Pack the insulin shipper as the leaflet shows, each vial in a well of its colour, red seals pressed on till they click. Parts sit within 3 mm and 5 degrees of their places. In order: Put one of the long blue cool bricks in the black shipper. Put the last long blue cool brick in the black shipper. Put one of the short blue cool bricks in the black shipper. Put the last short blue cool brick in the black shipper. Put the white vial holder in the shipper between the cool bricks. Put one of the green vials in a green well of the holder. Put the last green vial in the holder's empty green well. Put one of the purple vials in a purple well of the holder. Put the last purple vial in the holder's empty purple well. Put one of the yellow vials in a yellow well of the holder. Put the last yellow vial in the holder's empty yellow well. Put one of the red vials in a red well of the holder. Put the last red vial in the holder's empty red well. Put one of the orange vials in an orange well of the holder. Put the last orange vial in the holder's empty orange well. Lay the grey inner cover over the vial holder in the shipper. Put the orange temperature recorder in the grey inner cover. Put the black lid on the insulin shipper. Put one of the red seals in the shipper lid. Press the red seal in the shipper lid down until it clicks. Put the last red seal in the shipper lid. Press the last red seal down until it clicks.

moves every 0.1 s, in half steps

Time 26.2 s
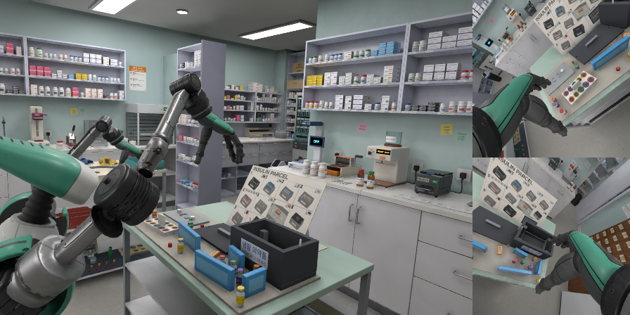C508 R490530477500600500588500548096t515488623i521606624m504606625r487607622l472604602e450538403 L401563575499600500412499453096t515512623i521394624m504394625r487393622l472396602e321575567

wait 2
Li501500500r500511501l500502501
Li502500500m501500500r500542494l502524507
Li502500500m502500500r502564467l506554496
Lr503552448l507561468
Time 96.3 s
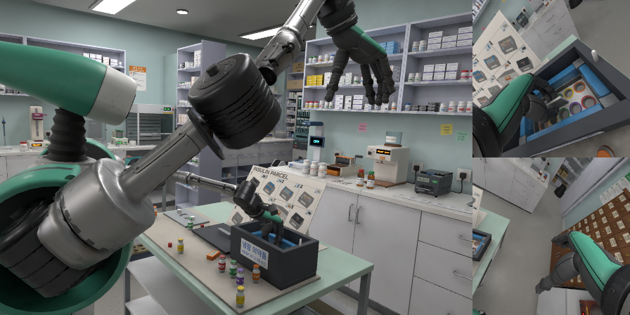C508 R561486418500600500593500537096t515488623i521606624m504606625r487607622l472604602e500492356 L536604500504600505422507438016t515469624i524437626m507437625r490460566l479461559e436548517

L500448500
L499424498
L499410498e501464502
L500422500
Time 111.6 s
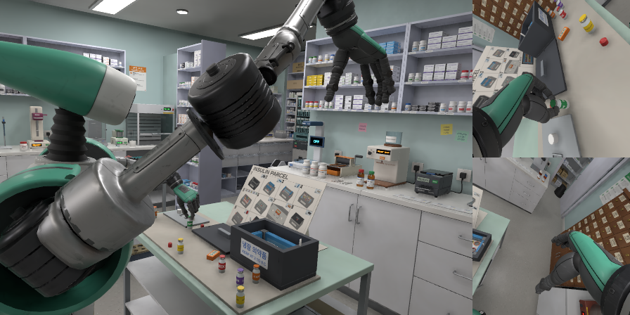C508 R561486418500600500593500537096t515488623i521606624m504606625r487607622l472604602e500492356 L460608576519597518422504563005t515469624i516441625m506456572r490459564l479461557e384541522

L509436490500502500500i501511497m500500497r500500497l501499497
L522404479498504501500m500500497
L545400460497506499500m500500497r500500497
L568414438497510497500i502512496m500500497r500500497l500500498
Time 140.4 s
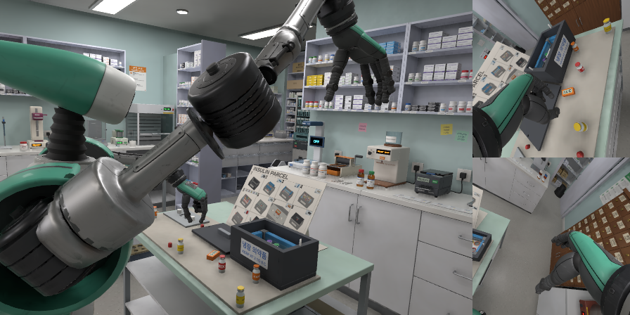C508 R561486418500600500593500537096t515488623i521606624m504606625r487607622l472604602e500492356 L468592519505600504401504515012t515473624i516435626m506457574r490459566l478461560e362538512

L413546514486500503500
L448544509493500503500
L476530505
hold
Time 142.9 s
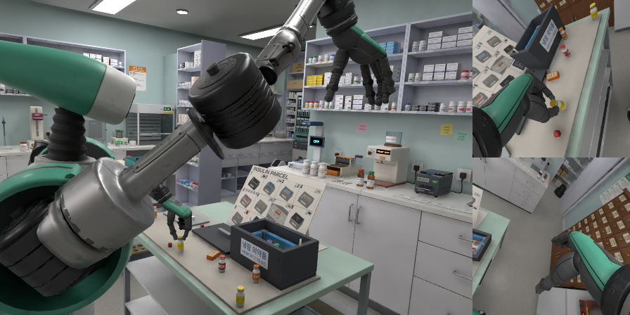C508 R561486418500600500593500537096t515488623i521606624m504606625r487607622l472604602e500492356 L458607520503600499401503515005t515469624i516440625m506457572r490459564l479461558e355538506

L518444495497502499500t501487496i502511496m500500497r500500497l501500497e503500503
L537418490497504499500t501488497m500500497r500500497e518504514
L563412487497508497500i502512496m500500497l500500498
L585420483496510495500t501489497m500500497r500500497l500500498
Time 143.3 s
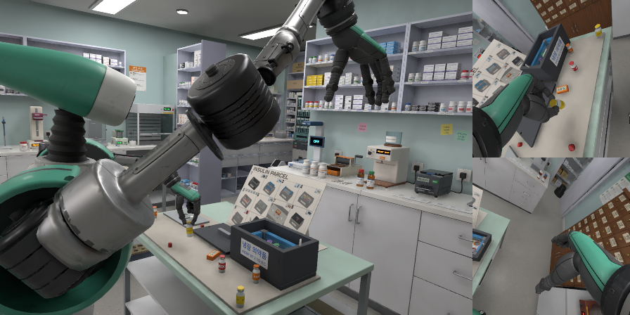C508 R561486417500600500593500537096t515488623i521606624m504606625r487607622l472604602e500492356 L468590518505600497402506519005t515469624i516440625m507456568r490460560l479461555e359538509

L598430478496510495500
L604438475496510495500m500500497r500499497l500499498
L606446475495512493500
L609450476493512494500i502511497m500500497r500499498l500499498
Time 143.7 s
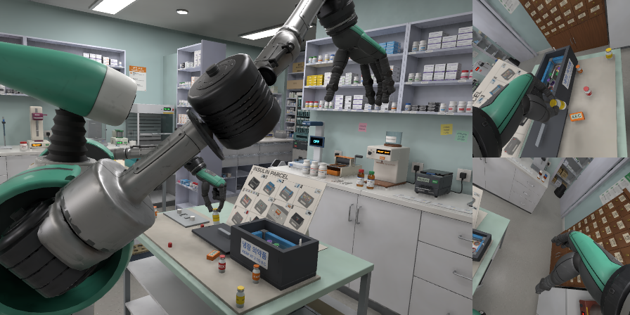C508 R561486418500600500593500537096t515488623i521606624m504606625r487607622l472604602e500492356 L491577512508599493404510527005t515469624i516440625m507456565r490459558l479460552e378539520

L610454475493512494500
L612460474495512493500e612492519
L612478474495512493500t501488496m500499499r499499499l500499499e612490509
L609500476495512493500e607496500
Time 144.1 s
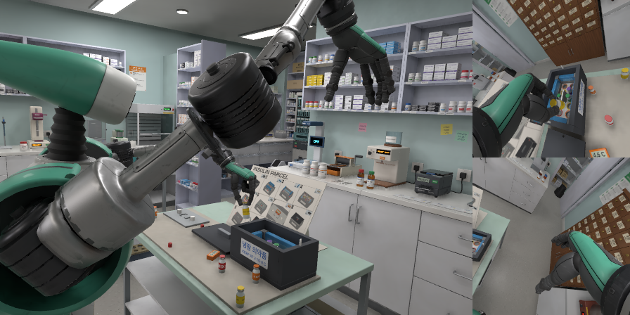C508 R561486418500600500593500537096t515488623i521606624m504606625r487607622l472604602e500492356 L516571507511599487408515536005t515468624i516440626m507456563r490458556l478459551e403537525

L583546481496508495500e580512495
L552580491499504496500e547522495
L521584498
L503566501
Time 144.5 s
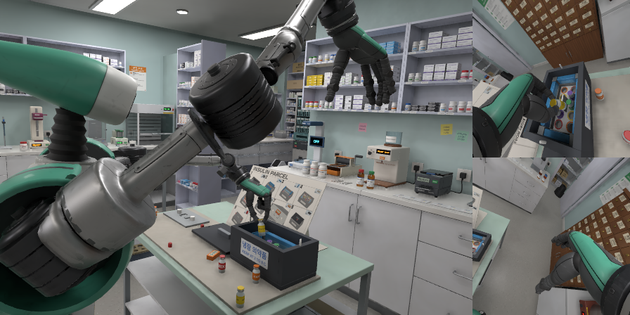C508 R561486418500600500593500537096t515488623i521606624m504606625r487607622l472604602e500492356 L526585505512598485409516538005t515468624i516440626m507455563r490458556l478459551e416541524

L496536501
hold
hold
hold
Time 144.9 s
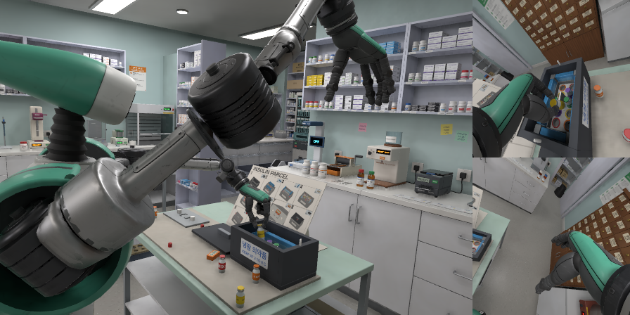C508 R561486418500600500593500537096t515488623i521606624m504606625r487607622l472604602e500492356 L526588505512598486409517538005t515468624i516440626m507455563r490458556l478459551e415542524

L499516503
L497532503
L497538503
L499536503
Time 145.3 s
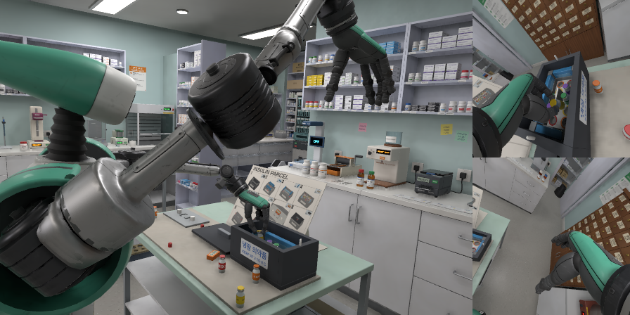C508 R561486418500600500593500537096t515488623i521606624m504606625r487607622l472604602e500492356 L526595505512598486409517538005t515468624i516440626m507455563r490458556l478459551e415544524

L501536502498502501500
L499534503
L499524503
L497510503
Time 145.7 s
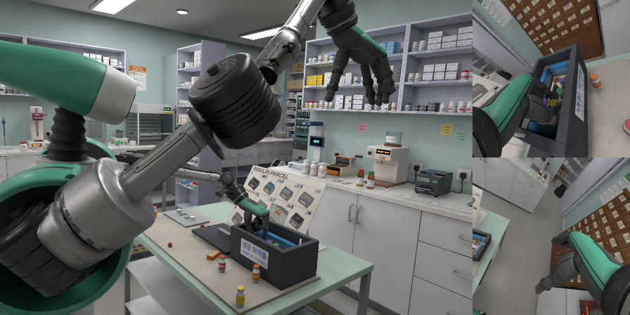C508 R561486418500600500593500537096t515488623i521606624m504606625r487607622l472604602e500492356 L525601506512598485409517539005t515468624i516440626m507455563r490458556l478459551e416547523

L495502504
L495500504
L501502497508500505500
L507506489515500511500
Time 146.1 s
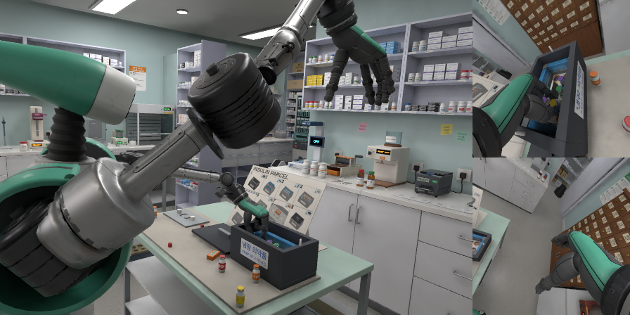C508 R561486418500600500593500537096t515488623i521606624m504606625r487607622l472604602e500492356 L525602506509599489409513539005t515468624i516440626m507455563r490458556l478459551e416546523

L513512482523500517500e538480494
L513518482527500520500
L508510488518500513500
Lt502489497i501512496r500499500
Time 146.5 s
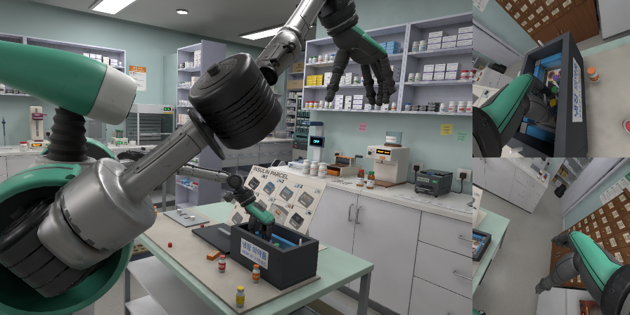C508 R561486417500600500593500537096t515488623i521606624m504606625r487607622l472604602e500492356 L527605504499600503408498540005t515468624i516440626m507455563r490458556l478459551e423543522

hold
hold
Lt501491498i501509497
Lt500497499i501503499
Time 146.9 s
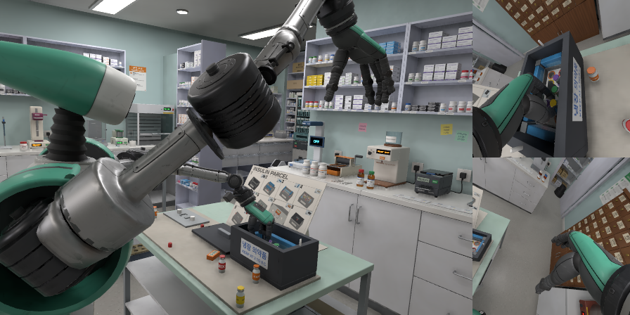C508 R561486418500600500593500537096t515488623i521606624m504606625r487607622l472604602e500492356 L527604504499600503408498540006t516469624i516440626m507455563r490457556l478459551e423543522

Lt499500500i500499500
L500500500t500501500i500498500
Lt500502500i500498500
Lt500502500i500498500
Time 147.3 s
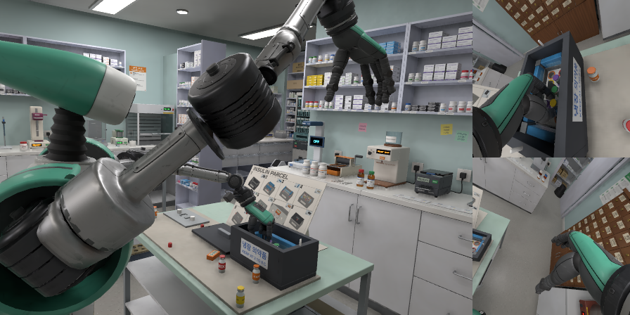C508 R561486418500600500593500537096t515488623i521606624m504606625r487607622l472604602e500492356 L527605504499600503408498540009t516470624i516437626m507455563r490457556l478459551e423543522

Lt500503500i500497500
Lt500502500i500497500m500500502r500502502l500501501
Lt499500500i499498500m500503504r500502504l500501503
Lt499500500m500501507r500502507l501502507
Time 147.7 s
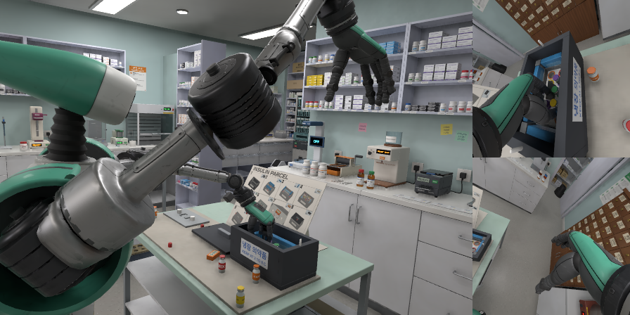C508 R561486418500600500593500537096t515488623i521606624m504606625r487607622l472604602e500492356 L527605504499600503408498540011t515472624i515435626m507457566r490459559l478460553e423543522

Lm500500504
Lm500499504
hold
Li500499499
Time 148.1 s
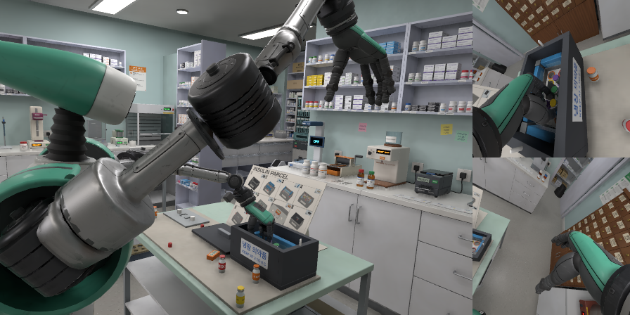C508 R561486418500600500593500537096t515488623i521606624m504606625r487607622l472604602e500492356 L527605504499600503408498540011t515472624i515434626m507457571r490460563l479461558e423543522

Lm500500501
L500496500
L500478500
L499454496500498500500m499500501r500500501
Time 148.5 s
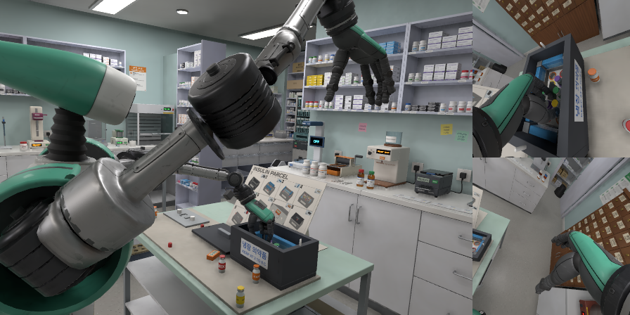C508 R561486418500600500593500537096t515488623i521606624m504606625r487607622l472604602e500492356 L527601504499600503408498540012t515472624i515434625m507457571r490460564l479461558e423543522

L494422483500490500500i500500501m499500502r500500502l500500501
L488400464498480501500
L477418428496464500500i500501500m500500502l500500501
L467450395494448500500r500500501e490470502
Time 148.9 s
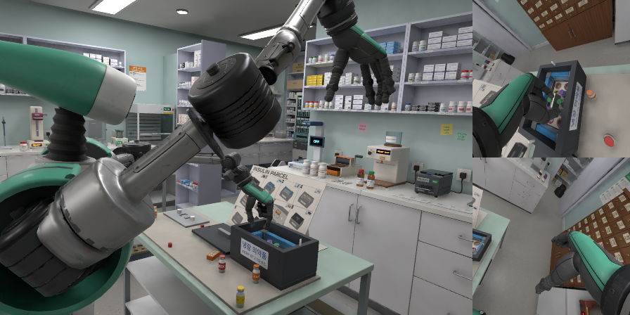C508 R561486418500600500593500537096t515488623i521606624m504606625r487607622l472604602e500492356 L523584492499600501402499520012t515472624i515434625m506457573r490460565l478461559e420537523

L463480379493440498500l501500501e504478499
L462500378492436497500e529486491
L461514376492436497500e556492483
L461526376492436497500e582498473
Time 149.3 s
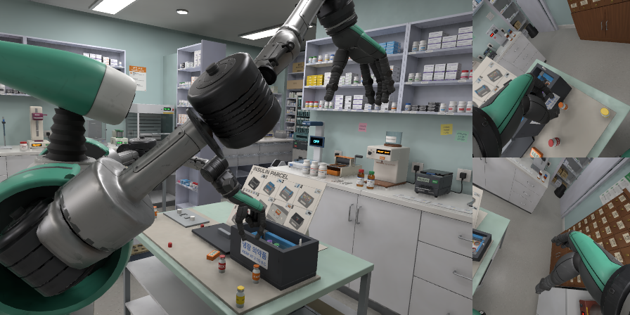C508 R561486418500600500593500537096t515488623i521606624m504606625r487607622l472604602e500492356 L515585465502600496403501474011t515472624i515434625m506457574r490460566l479461560e425533521

L463544381493438494500e605510456
L468556392495444493500e611518443
L476560426497462497500e582526452
L488554462497478499500e547526467
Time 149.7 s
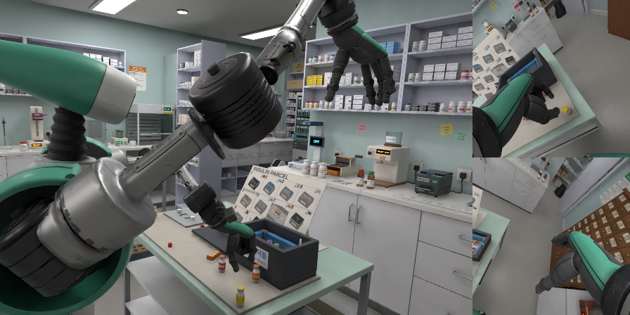C508 R561486417500600500593500537096t515488623i521606624m504606625r487607622l472604602e500492356 L509596446507600496418504443011t515472624i515434625m506457574r490460566l479461560e446537511

L495536487
hold
L498500501
hold
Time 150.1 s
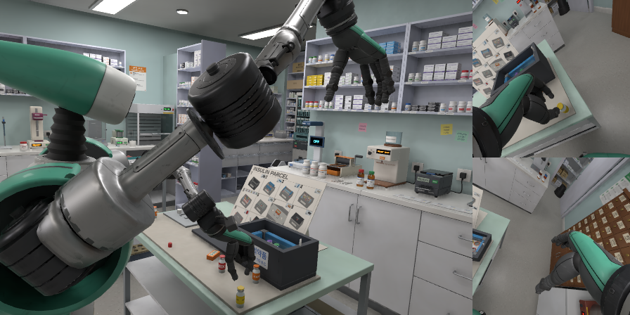C508 R561486418500600500593500537096t515488623i521606624m504606625r487607622l472604602e500492356 L508600445508600495420503441011t515472624i515434625m506457574r490460566l479461560e449539509

L500504500t500502500i500498500
L500526500
L500548500t500502500
L500548500
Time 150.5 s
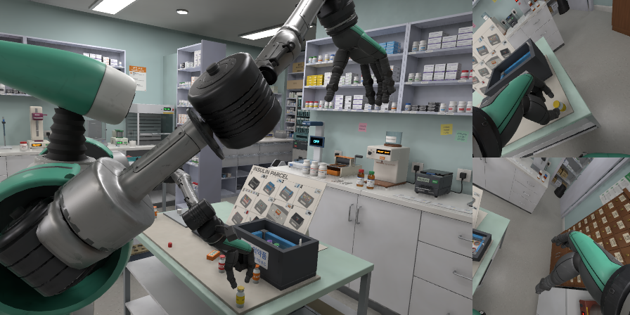C508 R561486418500600500593500537096t515488623i521606624m504606625r487607622l472604602e500492356 L509606445507600495419503441014t515474624i515432625m506457574r490460566l479461560e449542509

L500534500
L500518500
hold
hold
hold
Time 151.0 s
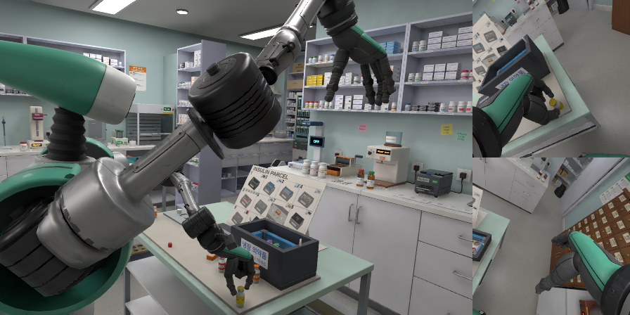C508 R561486418500600500593500537096t515488623i521606624m504606625r487607622l472604602e500492356 L509610445508600495419503441015t515475624i515432625m506457574r490460566l479461560e449545509

Lt500495500i499504500
L500496500
Lt500495500i500504500
L498496501t500496500i500505500
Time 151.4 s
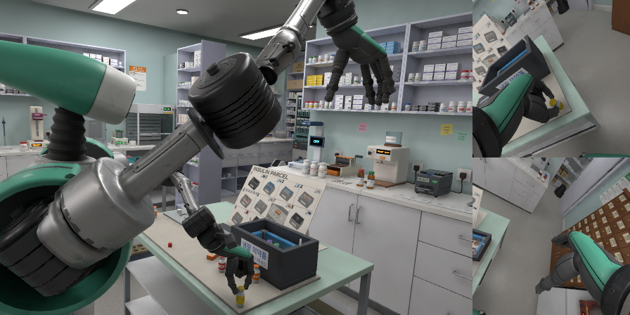C508 R561486418500600500593500537096t515488623i521606624m504606625r487607622l472604602e500492356 L509609445508600495419503441008t515470624i515436625m506457574r490460566l479461560e449545509

L498496501t500496500
L500496500t500496500i500505500
L500496500t500497499i500503499
L500494500t501493498i501507498m500500498r500500498l500500498
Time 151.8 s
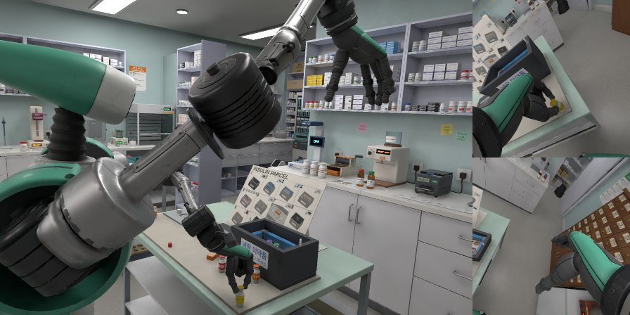C508 R561486418500600500593500537096t515488623i521606624m504606625r487607622l472604602e500492356 L508609445508600495419503441006t515468625i515438626m506457574r490460566l479461560e449544509

L500486500t501489496i502511496m500500497r500500497e502486499
L500472500m500500497l501500497
L500434500500498500500t501488496i502512496m500500497r500500497
L505400507500496500500t501488497m500500497r500500497l501499497
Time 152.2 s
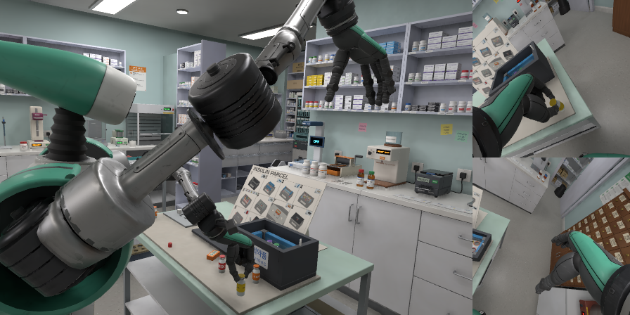C508 R561486418500600500593500537096t515488623i521606624m504606625r487607622l472604602e500492356 L509598445508600495420503440004t515467624i516439625m506456570r490460562l479461556e449540509

L520390529501482497500m500500497e493452505
L538398556500466496500m500500497r500500497l500500498e496452500
L555420577502454493500m500500497l500500498e500466496
L565442593502446493500m500500497r500499497l500500498e507480491
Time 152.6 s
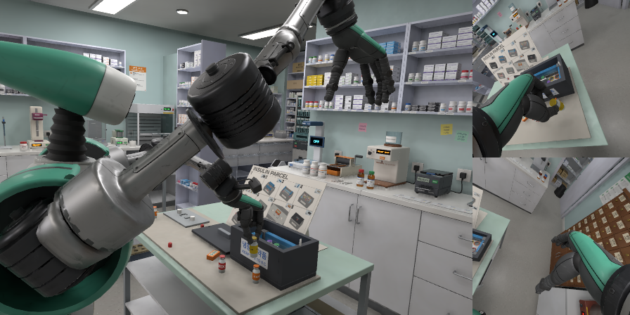C508 R561486418500600500593500537096t515488623i521606624m504606625r487607622l472604602e500492356 L518579459513599499439507421004t515467624i516439625m506456567r490460559l479460554e448531510

L570462600503440492500e516486485
L573474601505438492500m500500497r500499498l500499498
L573488601507438491500
L572504599508440493500
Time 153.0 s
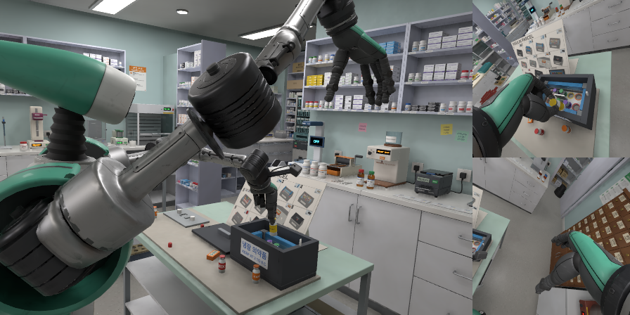C508 R561486418500600500593500537096t515488623i521606624m504606625r487607622l472604602e500492356 L534574481516598509482512402004t515467624i516439625m507456564r490459557l478459551e453530505

L567532592508444493500m500499499r500499499l500499499
L558558580508452493500e543526456
L537568552507470495500
L517562521504486499500
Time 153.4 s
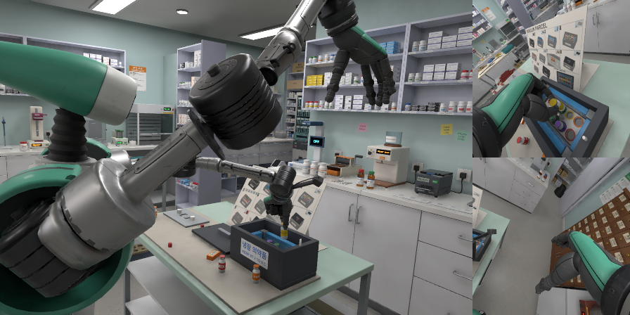C508 R561486418500600500593500537096t515488623i521606624m504606625r487607622l472604602e500492356 L545585496515597518511516402005t515467624i516439625m507455563r490458556l478458551e461535497

L504538505
hold
hold
hold
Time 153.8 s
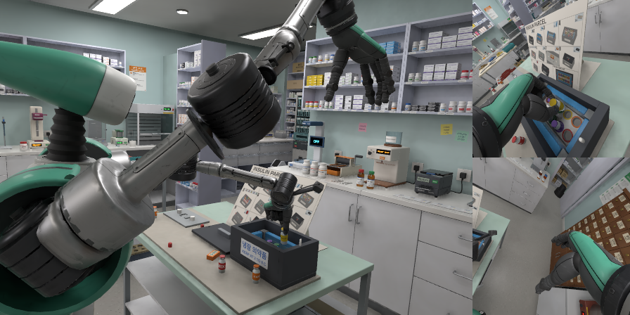C508 R561486418500600500593500537096t515488623i521606624m504606625r487607622l472604602e500492356 L545588496515597518512517402005t515467624i516439625m507455563r490458556l478458551e462537496

hold
hold
L499516498501500497500
L499532496503500497500
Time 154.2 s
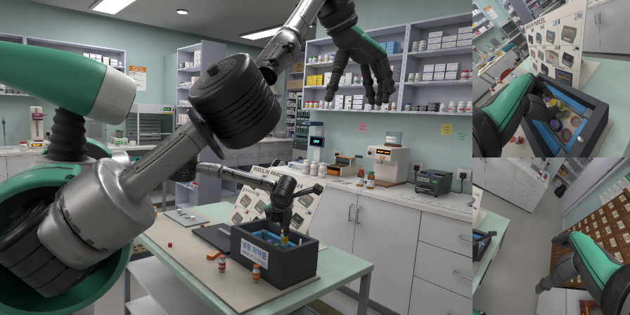C508 R561486418500600500593500537096t515488623i521606624m504606625r487607622l472604602e500492356 L545591496516597519512517402005t515467624i516439625m507455563r490458556l478458551e462538496

L499538496503500497500
L499536496503500497500
L499536498506500498500
L499536496
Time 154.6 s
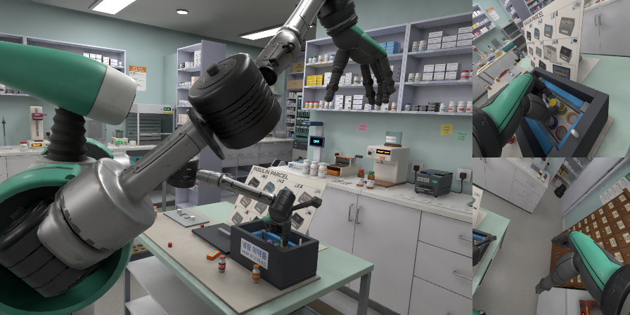C508 R561486418500600500593500537096t515488623i521606624m504606625r487607622l472604602e500492356 L545599496517596522512520403005t515467624i516439625m507455563r490458556l478458551e463542495

L497524497502500499500
L497510497
L496502495e500494500
L496502495
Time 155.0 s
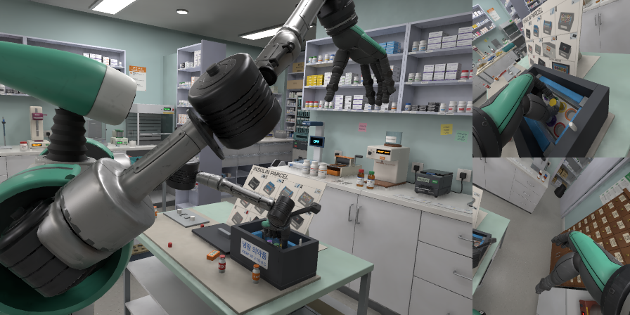C508 R561486418500600500593500537096t515488623i521606624m504606625r487607622l472604602e500492356 L544601495518596523513521403005t515467624i516439625m507455563r490458556l478458551e463544495

L501502502491500504500
L506506511482500509500
L511510517476500516500
L511516517472502517500
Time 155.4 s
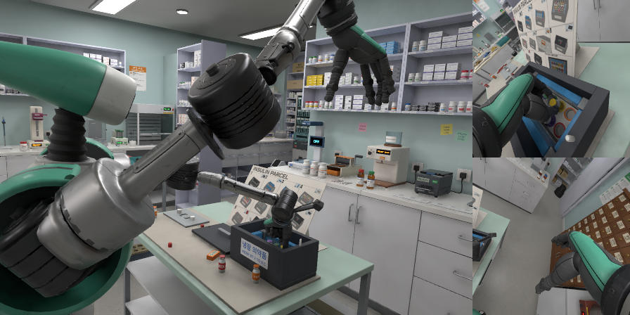C508 R561486418500600500593500537096t515488623i521606624m504606625r487607622l472604602e500492356 L545604497510599509512508401004t515467624i516439625m507455563r490458556l478458551e463544494

L506510511482502509500
L501502504494500502500
hold
hold
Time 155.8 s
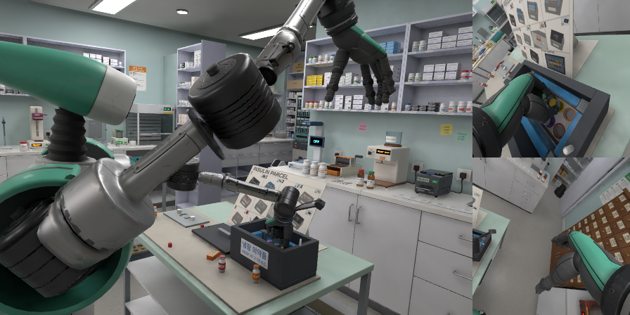C508 R561486418500600500593500537096t515488623i521606624m504606625r487607622l472604602e500492356 L546605497507600503511502401004t515467624i516439625m507455563r490458556l478458551e463545494

Lt502491498i501508498r500499499
Lt500497499i500503499r500499500
Lt500501500i500499500r500501500
Li500499500r500501500
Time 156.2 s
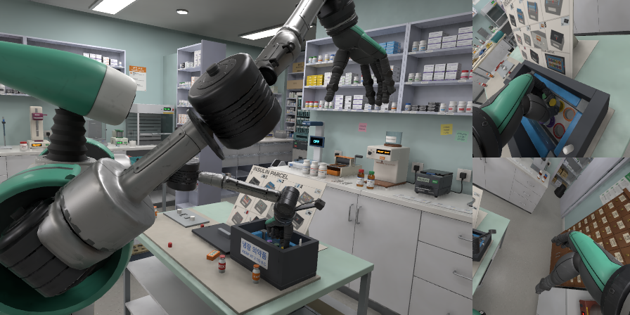C508 R561486418500600500593500537096t515488623i521606624m504606625r487607622l472604602e500492356 L546605497507600503511503401007t515469625i515438625m507455563r490458556l478458551e463545494

Lt500502500i500498500
Lt500502500i500498500
Lt500503500i500498500
Lm500500502r500500502l500501501
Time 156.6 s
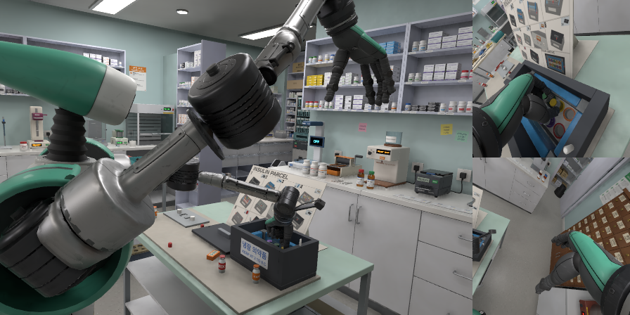C508 R561486418500600500593500537096t515488623i521606624m504606625r487607622l472604602e500492356 L546605497507600503511503401010t515471625i515435625m507455563r490458556l478458551e463545494

Lr500501504l500501503
Lm500501507r499499505l500501503
Lm500501504r500501506l501501506
Lm500501507l500500504
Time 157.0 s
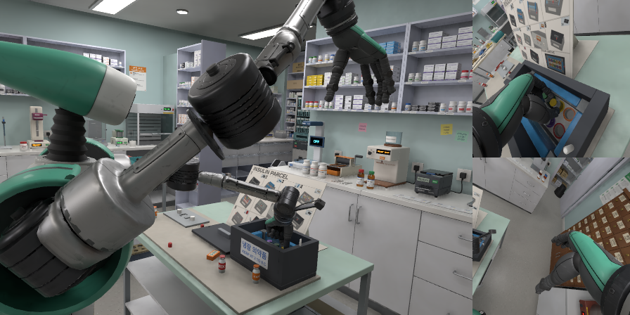C508 R561486418500600500593500537096t515488623i521606624m504606625r487607622l472604602e500492356 L546605497507600503511503401011t515472624i515435625m507456568r490459562l478460556e463545494

Lm500500505r500502503l500500502
Lm500500505r500500502l500500502
Lr500500502
L499496498
